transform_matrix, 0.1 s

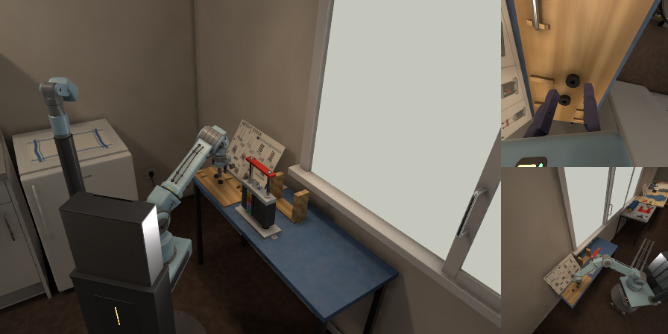R 678 -88 90, -2 -3 -100, -95 31 1, 40. Base. Camera -909 -572 1108, 85 17 -50, 22 -98 3
matrix: -0.306 -0.952 -0.022 0.678 -0.951 0.306 -0.030 -0.088 0.036 0.011 -0.999 0.090; gripper: 0.040
base: 0.000 0.000 0.000

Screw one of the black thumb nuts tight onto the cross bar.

matrix: -0.256 -0.967 -0.008 0.693 -0.967 0.256 -0.005 -0.072 0.007 0.006 -1.000 0.063
